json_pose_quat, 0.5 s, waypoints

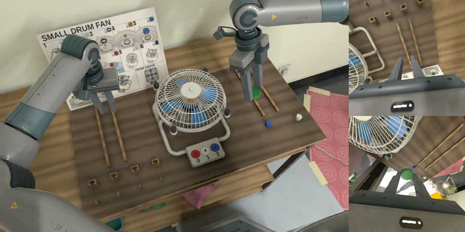R 521 -123 205, -30 -17 -94, 50 -86 0, 45. L 653 328 150, 1 0 -100, 16 99 0, 28. Base. Camera 150 250 849, 49 -15 -86, -33 -94 -2
{"right": {"position": [0.521, -0.123, 0.205], "rotation": [0.045, 0.950, 0.258, -0.171], "gripper": 0.045}, "left": {"position": [0.653, 0.328, 0.150], "rotation": [0.003, 0.082, 0.997, 0.000], "gripper": 0.028}, "base": [0.000, 0.000, 0.000]}

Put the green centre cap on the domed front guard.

{"right": {"position": [0.586, 0.017, 0.235], "rotation": [0.044, 0.950, 0.258, -0.168], "gripper": 0.035}, "left": {"position": [0.653, 0.329, 0.150]}}
